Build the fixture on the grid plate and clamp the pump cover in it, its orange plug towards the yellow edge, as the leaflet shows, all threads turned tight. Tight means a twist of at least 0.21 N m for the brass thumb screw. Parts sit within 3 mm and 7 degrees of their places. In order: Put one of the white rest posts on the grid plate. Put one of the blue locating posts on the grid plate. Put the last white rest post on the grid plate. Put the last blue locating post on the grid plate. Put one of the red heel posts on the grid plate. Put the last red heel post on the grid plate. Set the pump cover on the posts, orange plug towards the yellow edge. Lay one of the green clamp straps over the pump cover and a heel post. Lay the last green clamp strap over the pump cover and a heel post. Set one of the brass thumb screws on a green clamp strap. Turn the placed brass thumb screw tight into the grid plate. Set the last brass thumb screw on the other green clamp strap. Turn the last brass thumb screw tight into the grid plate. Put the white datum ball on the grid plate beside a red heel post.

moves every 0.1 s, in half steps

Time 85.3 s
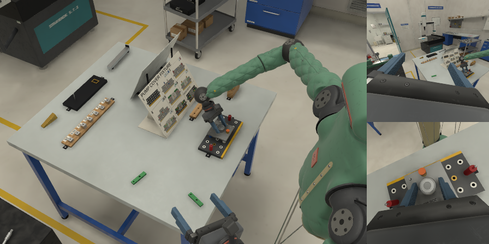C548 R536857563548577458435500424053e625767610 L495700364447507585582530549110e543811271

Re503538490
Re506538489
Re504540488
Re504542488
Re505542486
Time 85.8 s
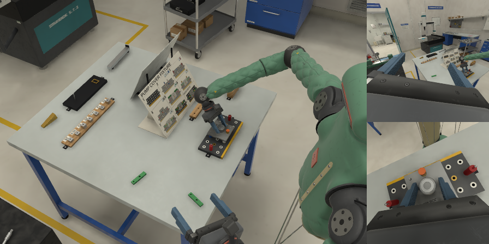C548 R536858563548577458435500424053e628774608 L495700364447507585582530549110e543811271

Re504544485
Re505546484
Re505552481
Re506552479
Re504554478
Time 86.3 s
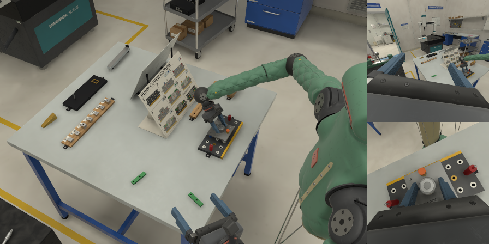C548 R536857563548577458435500424053e632784605 L495700364447507585582530549110e543811271

Re503554477
hold
hold
hold
R501494498
R501476498500502500500e492486507
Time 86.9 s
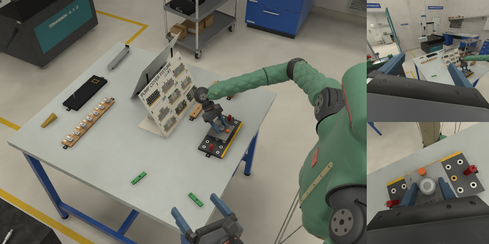C548 R536857563548577459435500424053e633790603 L495700364447507585582530549110e543811271

R498456493500508500500e491464515
R475440480502520501500e484476511
R451438462502530501500
R428456449500536500500
R416480442500538500497
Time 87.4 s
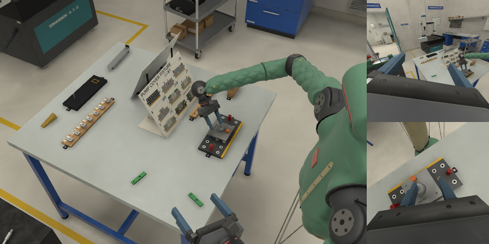C548 R526845556538578450421500439053e629786604 L495700364447507585582530549110e543811271

R409498438500538500500
R406506438499540502500
R412510440500538503496
R412510440502538501496
R411510442502538501500
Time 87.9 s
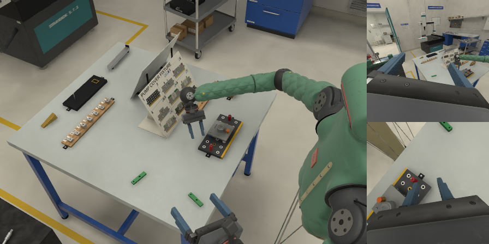C548 R501847540519578440404501471046e616802595 L494700364447507585582530549110e543810271

R411510442502538501500
R407510441500538503500
R409512445500538503497
R408512442502540501500e440550446
R410512443502540501500e439548445
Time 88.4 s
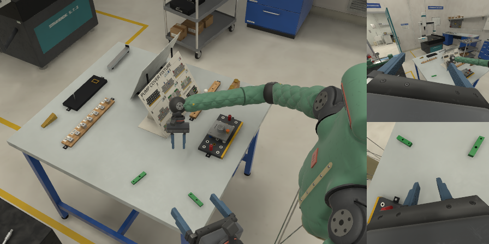C548 R476850524497578438400501506043e602815584 L494700364447507585582530549110e543810271

R410512446502538501500e439542448
R410512446502538501496e437538447
R409510448502538501500e437534444
R412512447502538501500e437532441
R412512447502538504500e436530438
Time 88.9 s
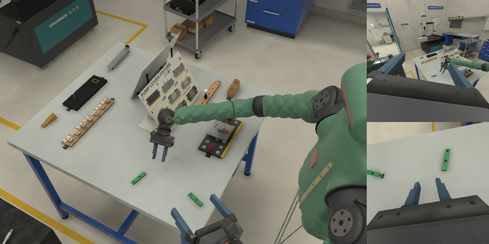C548 R451854509476579443408501540039e587824570 L494700364447507585582530549110e543810271

R409512448502538504497e434528434
R412512450502538501500e433526433
R421518455502536501500e437524434
R445520470502526501500
R468524483502518501500
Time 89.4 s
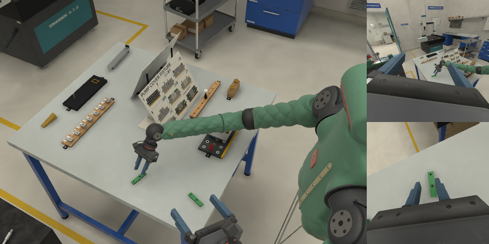C548 R429858496460579453425501566036e573830555 L494700363447507585582530549110e543810271

R488520496502510501500
R499512502
R503504502
hold
hold
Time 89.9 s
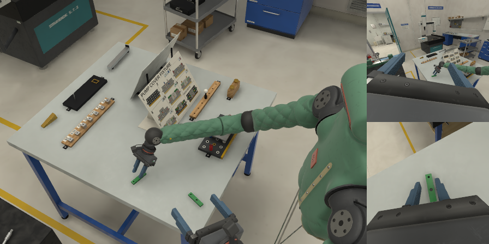C548 R427862495457579456428500569036e572831553 L495700364447507585582530549110e543810271

hold
hold
hold
R504498505
R505498506
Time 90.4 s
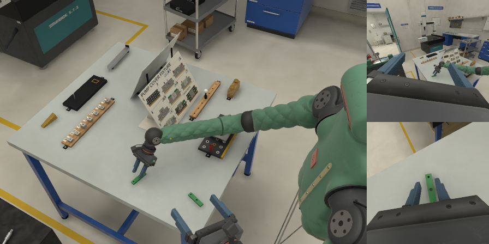C548 R427862496457579456428500569036e573831553 L494700363447507585582530549110e543810271

hold
hold
hold
R500508503
R501520506
R502528504
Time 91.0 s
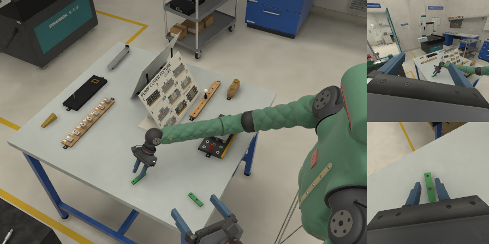C548 R427863496457579456428500569036e573832553 L494700363447507585582530549110e543810271

R502530501
R502526501
R503516502
R503508502
hold
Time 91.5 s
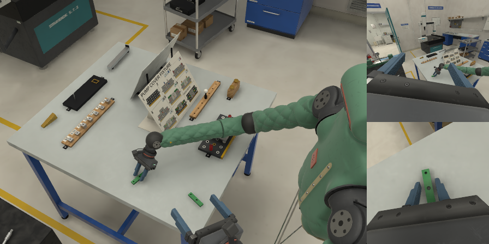C548 R427870496457579456428500569036e574833552 L494700363447507585582530549110e543810271

hold
R502496501500498500464
hold
hold
hold
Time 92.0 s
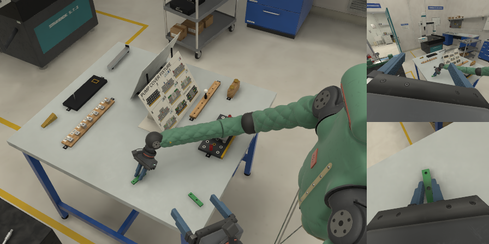C548 R427871496458579455427500569019e573833552 L494700364447507585582530549110e543810271

hold
hold
R514480508
R531464516500498500500
R560460531499496502500e540496533
R587468542499492502500e564496544
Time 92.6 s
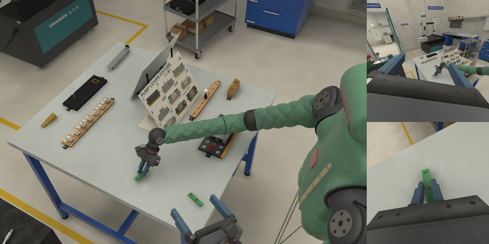C548 R433865500458579455427500568019e579832557 L494700363447507585582530549110e543810271

R603476549500492500500
R602478548500492500500
R602480548498492499500
R601480550498492499500
R601480550500490500500e581470552
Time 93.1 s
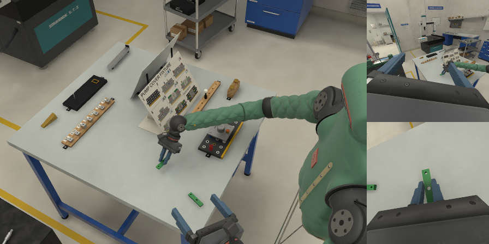C548 R461859513461579452422499563019e603826575 L495700364447507585582530549110e543811271

R602480548500490500500
R602480548498492499500
R605480551498492499500
R603480549500492500500
R603480549500492500500e584436545
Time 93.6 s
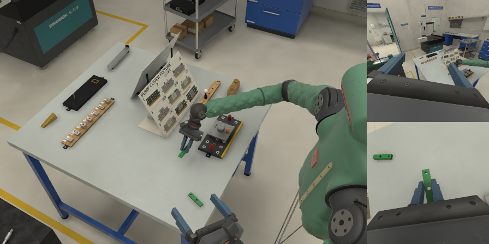C548 R488854526465579450417499557019e629811590 L495700364447507585582530548110e543811271

R600480547498492499500
R602480548498492499500
R588482543500492500500
R579484538500494500500
R573488533501494498500
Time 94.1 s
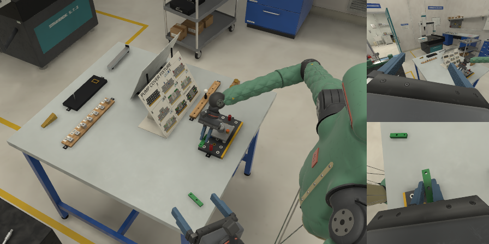C548 R510850537468579447414499551019e650788602 L495700364447507585582530549110e543811271

R568494530501494498500e543442516
R557502524500496500500e536462505
R534510511e516488499
R510512503
R501510498
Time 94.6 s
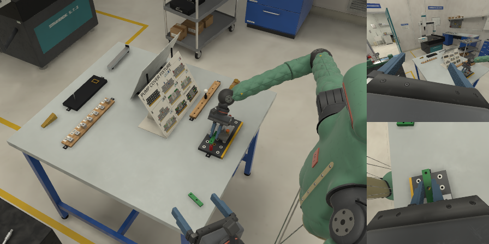C548 R524852544470579446412499548019e659778604 L495700364447507585582530549110e543811271

R501504498
hold
R504498498
hold
hold
